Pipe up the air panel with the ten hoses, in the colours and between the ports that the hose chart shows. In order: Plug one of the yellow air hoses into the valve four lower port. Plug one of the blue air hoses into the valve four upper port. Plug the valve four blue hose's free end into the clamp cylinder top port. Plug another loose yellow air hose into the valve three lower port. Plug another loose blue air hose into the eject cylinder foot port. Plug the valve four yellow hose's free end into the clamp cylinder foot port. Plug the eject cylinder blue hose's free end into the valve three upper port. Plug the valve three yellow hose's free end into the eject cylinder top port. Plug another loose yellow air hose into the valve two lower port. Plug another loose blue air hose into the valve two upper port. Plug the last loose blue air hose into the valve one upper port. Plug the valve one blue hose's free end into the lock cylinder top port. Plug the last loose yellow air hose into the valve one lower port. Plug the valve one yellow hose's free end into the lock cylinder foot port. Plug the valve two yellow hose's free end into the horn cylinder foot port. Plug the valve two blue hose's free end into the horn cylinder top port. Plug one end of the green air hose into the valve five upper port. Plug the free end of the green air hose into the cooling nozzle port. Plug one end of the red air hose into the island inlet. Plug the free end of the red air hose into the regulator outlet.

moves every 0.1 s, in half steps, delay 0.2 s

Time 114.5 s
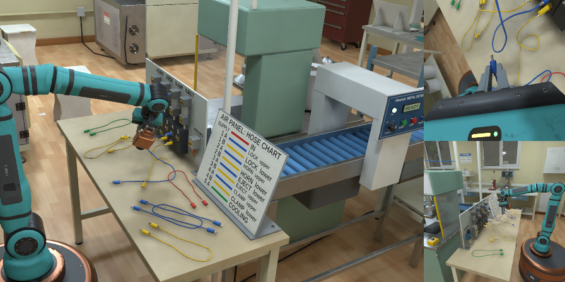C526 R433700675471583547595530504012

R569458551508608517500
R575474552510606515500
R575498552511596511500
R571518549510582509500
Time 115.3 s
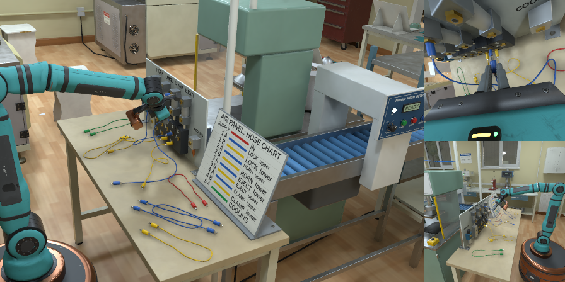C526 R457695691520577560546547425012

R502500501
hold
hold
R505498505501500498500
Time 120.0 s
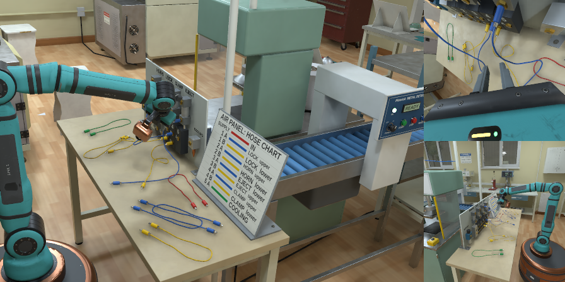C526 R448698675480582553590536477024

R453534437498388485500
R455536438500388485500
R455534439504390487500
R459534441506390487500
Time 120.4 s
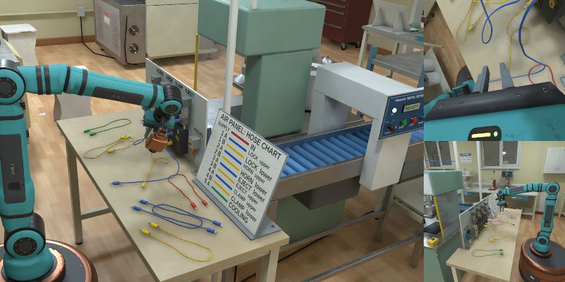C526 R440705664460586531588527539024

R462534442507390490500
R468534443508388492500
R470534446510388494500
R473534447510390494500
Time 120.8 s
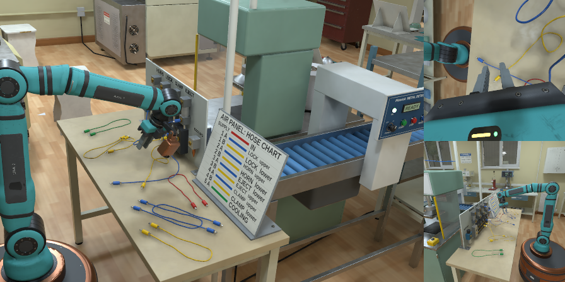C526 R433711654453588505546520586024

R473534449511390497500
R475534449511390499500
R478536452512390501500
R480536453510390503500
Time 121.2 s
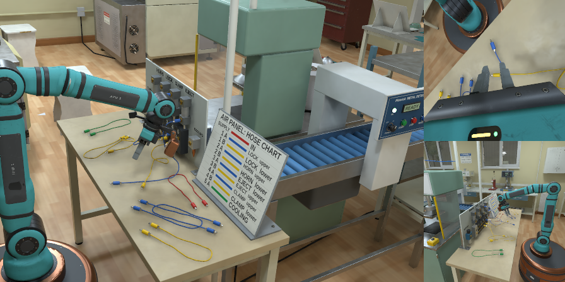C526 R429718645460590481483513598024

R483538456509390505500
R484542460509390507500
R489548466508394508500
R495552472506402508500
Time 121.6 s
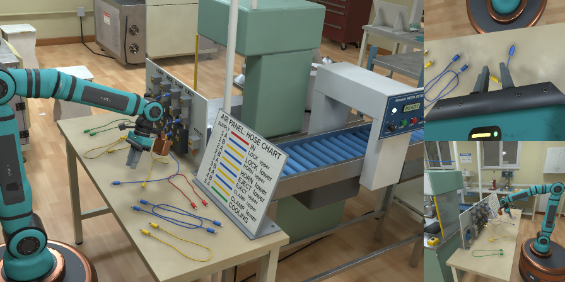C526 R426725638476591465425506566024

R502556484504418507500
R512554495503438505500
R526538510503462503500
R532520517501480502500
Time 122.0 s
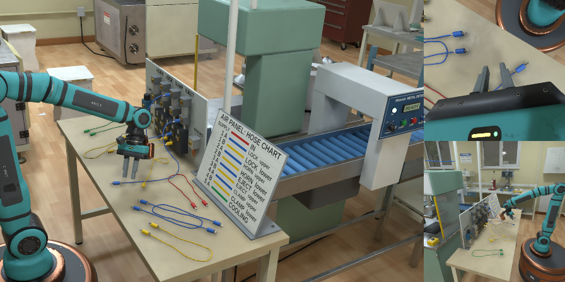C526 R426734634492591459402501520024

R527504516502492501500
hold
hold
hold
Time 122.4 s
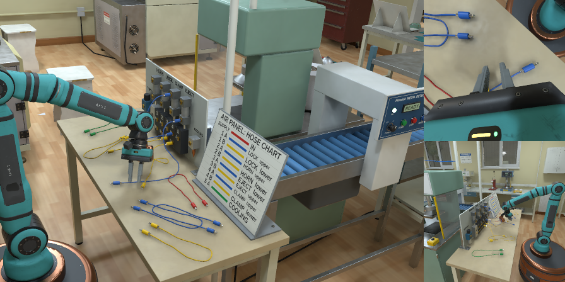C526 R431737637495591459401500511024

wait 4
R496498499
hold
hold
hold
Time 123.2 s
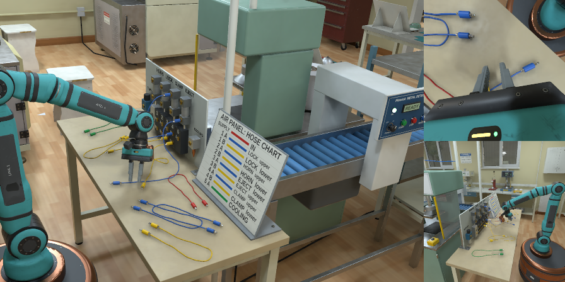C526 R430737637495591459401500511024

R502500501
R514504508
R531510517
R540516522
R538520521
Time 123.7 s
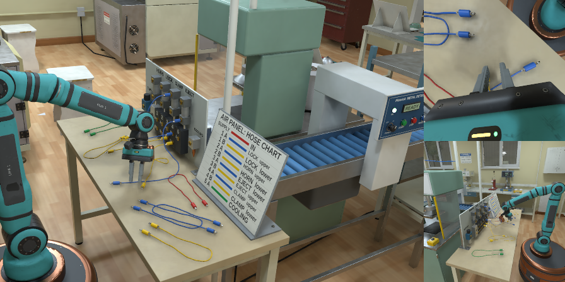C526 R433738638495591459401500511024

R527526516
R516530509
R507522504
R502510501
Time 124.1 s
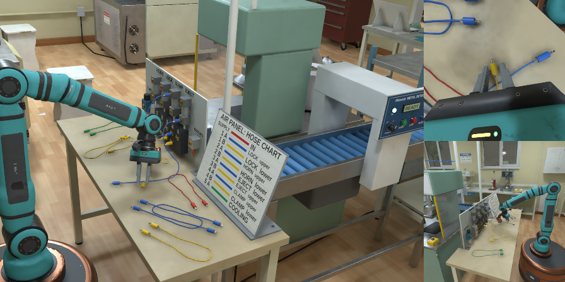C526 R438743641495591459401500511024

hold
hold
R498498499501500498476
R496498499501502498500
hold
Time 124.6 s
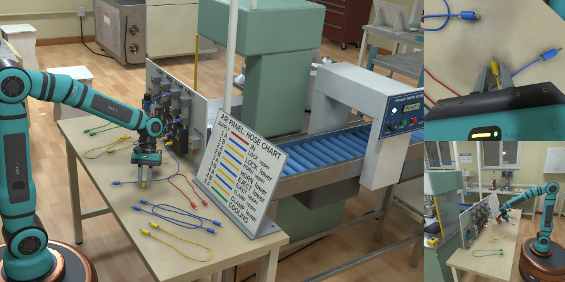C526 R439744641495591459401500511023

hold
hold
hold
hold
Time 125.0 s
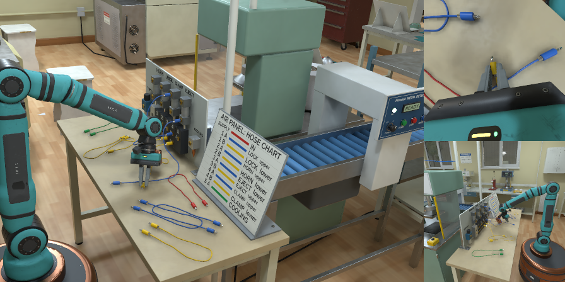C526 R438744641496591460401500512012

R488482492
R475468485
R452458472500498500500
R437458466500496500500
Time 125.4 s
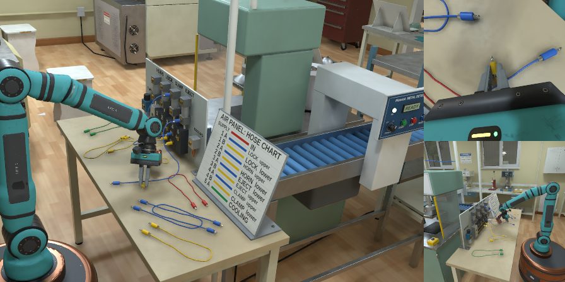C526 R438743641496591459401500512012

R433446471501484504500
R441428488502468509500
R451404517502448515500
R460388545500434521500
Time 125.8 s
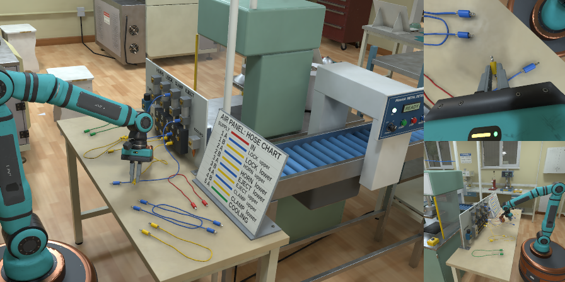C526 R428735636497591460400499506012

R470384570497424524500
R478386587493422525500
R483392599489422524500
R486398608486422521500
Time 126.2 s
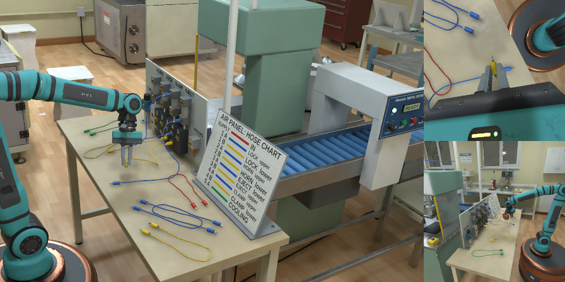C526 R421716644503591460406488467012

R489404613484420520500
R490412618480420519500
R490428624479418517500
R492444631475416514500
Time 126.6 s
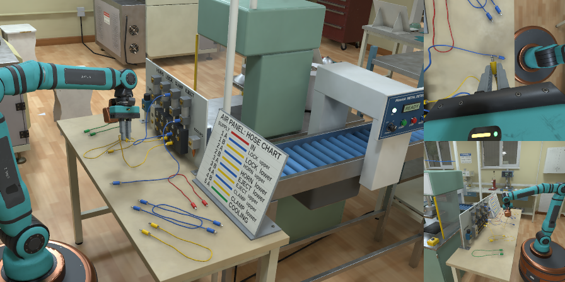C526 R419699662512589455435473429012

R495464636473412509500
R501478637471410506500
R511492638470410502500
R526502636471412498500
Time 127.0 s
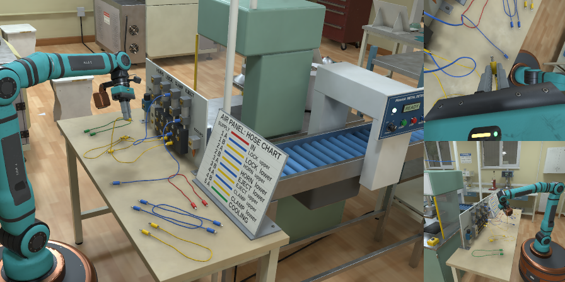C526 R418689685529583452479457412012

R548514626474418495500
R567518608477428493500
R575520573483444493500
R574520540489460495500
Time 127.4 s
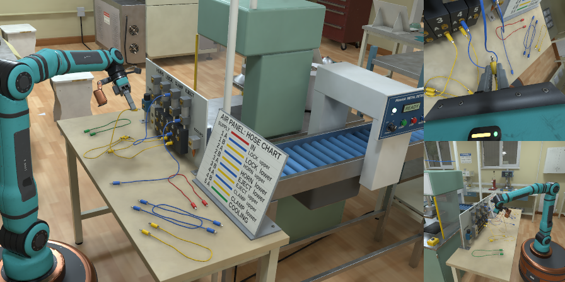C526 R423690708553575460523442422012

R574520509495476496500
R576518490
R573518483
R565514483
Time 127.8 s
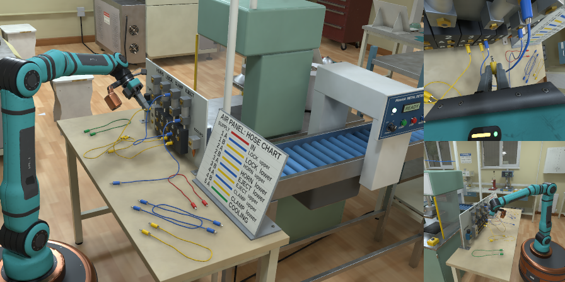C526 R436694716563571468539436434012

R541508487
R521502493
hold
hold
